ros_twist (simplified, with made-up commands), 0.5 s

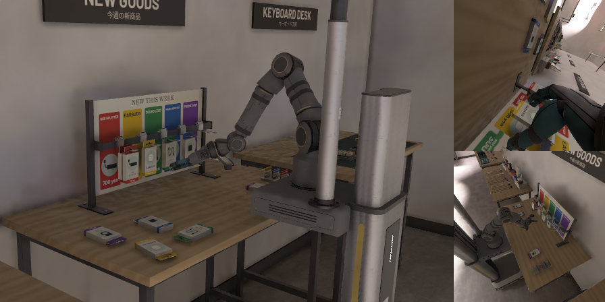R 530 99 136, 91 -2 -42, 0 100 -3, 70, tips 12 -2 105, 18 81 106, 3 80 106. Base. Camera -687 1516 622, 57 -79 -22, -81 -59 3

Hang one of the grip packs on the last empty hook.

twist: {linear: {x: -0.033, y: 0.277, z: -0.025}, angular: {x: 0.00, y: 0.56, z: -0.03}}
gripper: {position: 0.070}
thumb: {thumb_x: 0.000, thumb_y: 0.000, thumb_z: 0.000}
index: {index_x: 0.000, index_y: 0.000, index_z: 0.000}
middle: {middle_x: 0.000, middle_y: 0.000, middle_z: 0.000}
cmd_vel: {linear: {x: 0.000, y: 0.000}, angular: {z: 0.000}}
